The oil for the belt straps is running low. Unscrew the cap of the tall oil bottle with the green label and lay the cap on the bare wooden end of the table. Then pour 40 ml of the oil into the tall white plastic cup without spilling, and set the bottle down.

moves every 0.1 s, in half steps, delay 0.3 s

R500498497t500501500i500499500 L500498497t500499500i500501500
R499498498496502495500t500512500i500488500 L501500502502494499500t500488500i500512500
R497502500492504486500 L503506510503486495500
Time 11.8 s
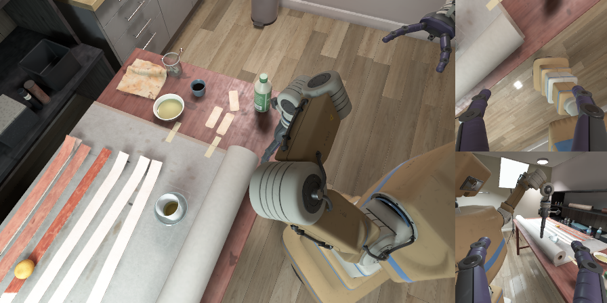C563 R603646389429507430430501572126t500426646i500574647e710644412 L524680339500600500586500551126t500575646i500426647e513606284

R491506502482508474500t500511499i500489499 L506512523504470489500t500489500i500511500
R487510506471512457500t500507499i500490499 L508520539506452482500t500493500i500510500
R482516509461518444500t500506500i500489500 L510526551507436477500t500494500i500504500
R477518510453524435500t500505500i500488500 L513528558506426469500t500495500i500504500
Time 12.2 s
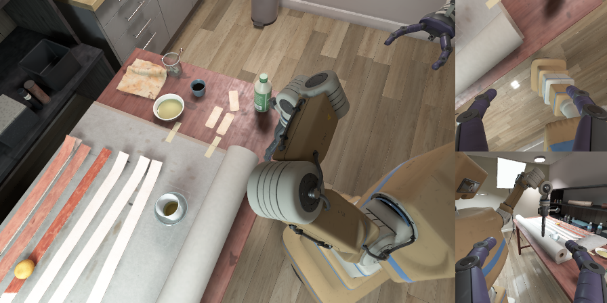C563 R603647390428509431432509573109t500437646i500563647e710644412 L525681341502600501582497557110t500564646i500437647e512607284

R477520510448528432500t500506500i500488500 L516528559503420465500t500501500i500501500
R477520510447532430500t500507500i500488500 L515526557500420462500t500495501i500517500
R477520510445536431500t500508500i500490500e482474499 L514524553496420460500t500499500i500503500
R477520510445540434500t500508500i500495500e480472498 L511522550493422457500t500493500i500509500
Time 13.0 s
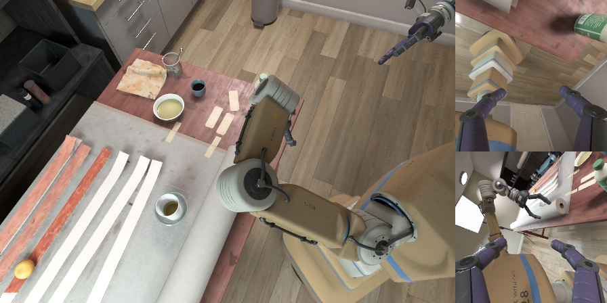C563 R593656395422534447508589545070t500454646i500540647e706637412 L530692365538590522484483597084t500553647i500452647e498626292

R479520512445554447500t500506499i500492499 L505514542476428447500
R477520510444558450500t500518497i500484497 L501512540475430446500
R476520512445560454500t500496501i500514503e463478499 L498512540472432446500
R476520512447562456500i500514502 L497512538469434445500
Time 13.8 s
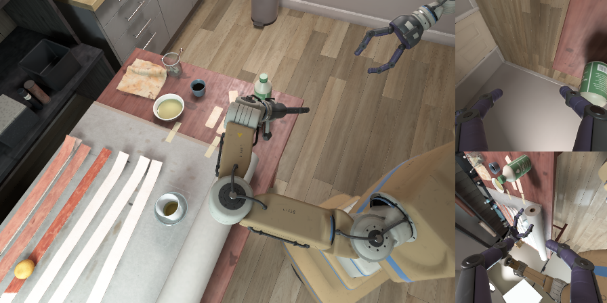C563 R583667402425559470564551443054t500463646i500534647e694630412 L532698384561563547421553532092t500554646i500446647e489650293

R476522512451576470500 L486516534466440438500e498546497
R477520513453574473500 L484516531464442436500
R479520512454578478500e446486490 L481516531463442435500
R479522512455580479500 L478520530465442433500
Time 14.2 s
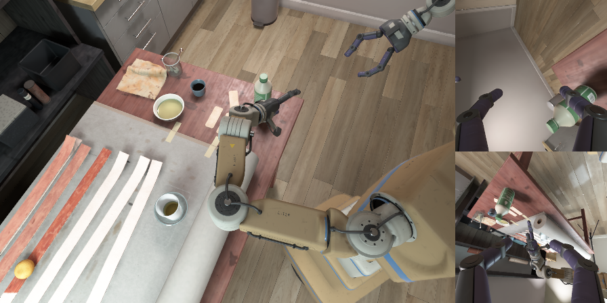C563 R578672405430569483532509406060t500461646i500538646e686627412 L529702393562550561449584484092t500554646i500446647e487661292

R479520512458580482500 L477520529466444435500
R476520512459582487500 L477520526468446434500e504534499
R477522513460586488500 L477524526468446431500
R477522513463586492500 L473524524468446431500
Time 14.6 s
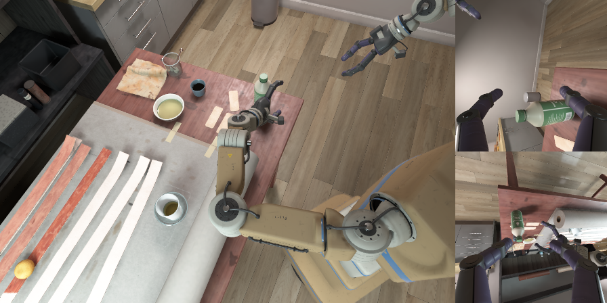C563 R573677409436577497475476406060t500461646i500538646e675624411 L524706400555539574506586450092t500554646i500446647e487671291

R479522512466584496500 L472526520471446431500
R479522512466586499500e437504481 L472528520472444430500
R480520511470582501500 L475526517474448436500
R483516511477574503500 L477522513478456443500
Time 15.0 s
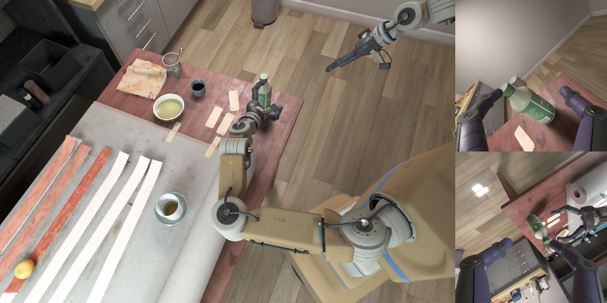C563 R567683412445583511426458448060t500461646i500538646e662624408 L517711406542533585564555447092t500554646i500446647e488678290

R488514507483558504500 L482518509485464456500
R494508505490540503500 L489512506491476469500
R498504501494522502500 L497504502495486484500
hold
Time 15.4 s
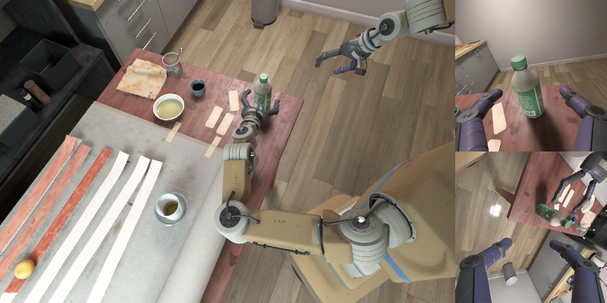C563 R563687415453586521412452499060t500461646i500538646e650625404 L511717409527533590593515466092t500554646i500446647e490686290

hold
hold
hold
R504496499
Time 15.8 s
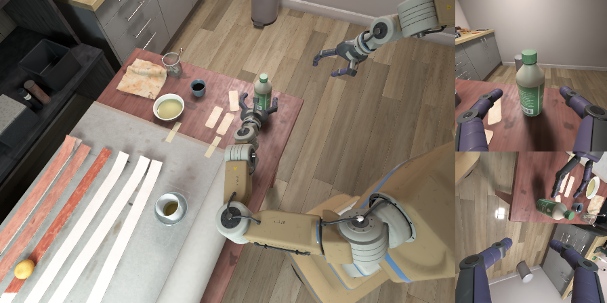C563 R562689415456587525414452518060t500461646i500538646e646626403 L509719410521534592597500477092t500554646i500446647e491688290

R507494499 L506494498
hold
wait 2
L504502512t500494500i500505500
L506510526
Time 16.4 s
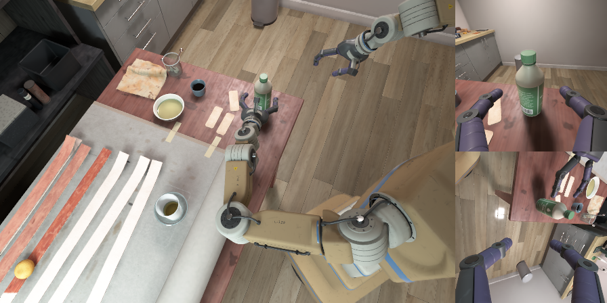C563 R562688416456586525414452518060t500461646i500538646e647626403 L509718410521534592597500477092t500554646i500446647e491688289

L508518539i500505500
L509522547i500505500
L509522547i500505500
L511518542t500499500i500505500
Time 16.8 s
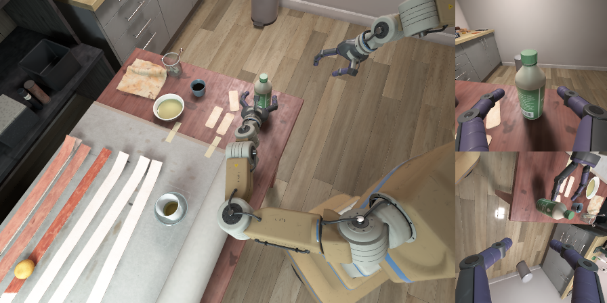C563 R562688415456587525414452518060t500461646i500538646e646626403 L510720414521534592597500477083t500549646i500450647e492689292

L509510531t500498500i500505500
L508504519t500497500i500505500
L506500508t500497500i500505500
Lt500497500i500505500
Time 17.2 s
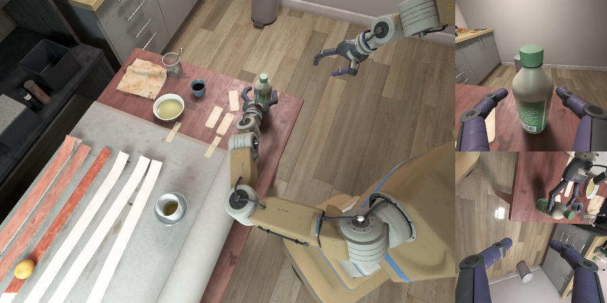C563 R562688416456587525414452518060t500461646i500538646e646626403 L511725423522534592597500477077t500548646i500455647e496692302

Lt500497500i500505500
Lt500495500i500505500
Li500505500
Li500505500
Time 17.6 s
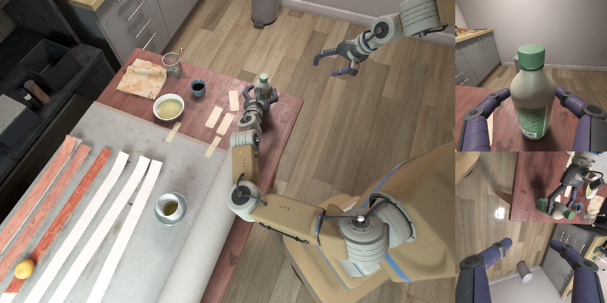C563 R562688415456586525414452518060t500461646i500538646e646626403 L512726425521534592597500477068t500545646i500460647e498692305

Lt500487499i500519497
Lt500478496i500531491
Lt500475495i500535489
Lt500473494i500536488
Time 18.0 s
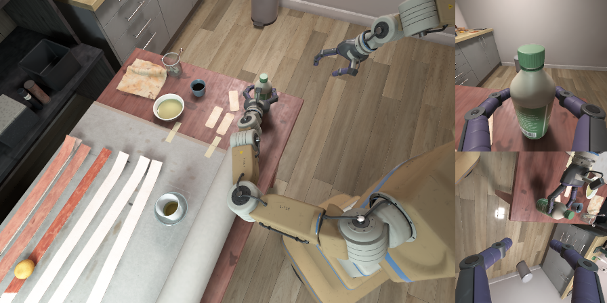C563 R562688416456586525414452518060t500461646i500538646e646626403 L512726425521534592597500477064t500543646i500463647e498692305

hold
hold
L502482499t500475495
L502466499e492478503
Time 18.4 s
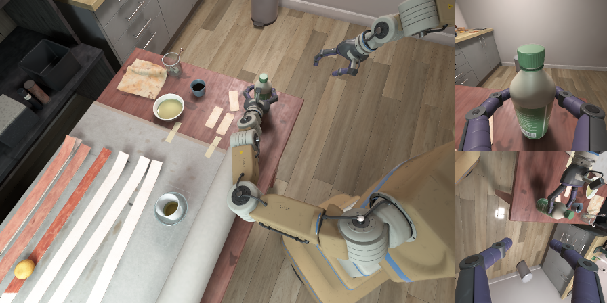C563 R562688416456587525414452518060t500461646i500538646e646626403 L512726425521534592597500477060t500541646i500464647e498692305

L503450500
L504446499500500500500
L506456498
L504466499
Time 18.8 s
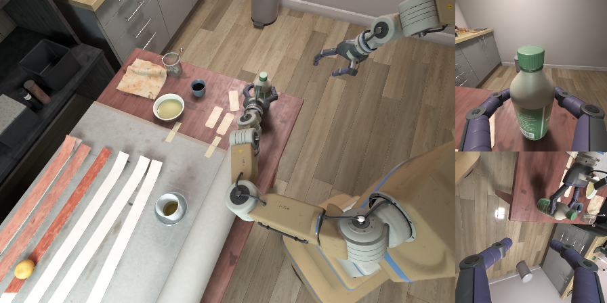C563 R562688416456587525414452518060t500461646i500538646e646626403 L511722425521534592597500477059t500540646i500465646e497690305

L503482498
hold
hold
hold
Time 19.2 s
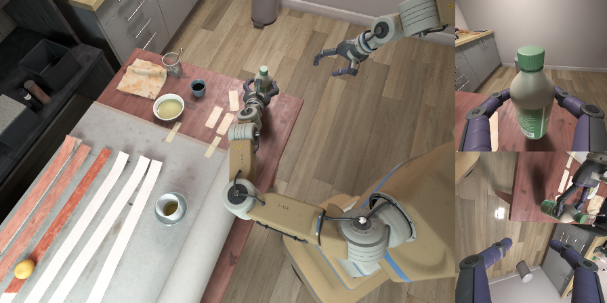C563 R562688416456586525414452518060t500461646i500538646e647626403 L512715425521534591597500477059t500540646i500465646e495686305

L510496497501500502500
L519496498504498505500
L532498498507496509500
L545500495511494514500
